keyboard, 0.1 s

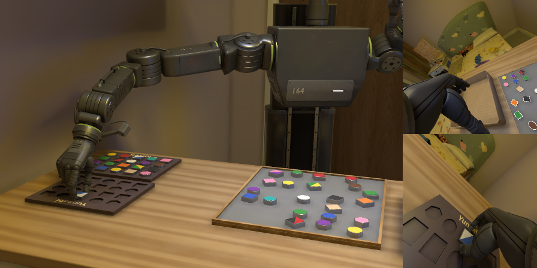R -265 392 1107, -1 100 1, -36 0 -93, 18, tips 13 18 104, 13 60 105, 6 37 56, -8 35 49, -18 34 45. L 422 42 1145, 0 100 0, -5 0 100, 81, tips 13 10 103, 18 -89 104, 3 -90 105, -11 -90 102, -24 -88 86. Base. Camera 415, 0 23 97, 100 -1 0

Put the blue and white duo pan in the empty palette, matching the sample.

R> d1 r6 z2 index 0 2 0
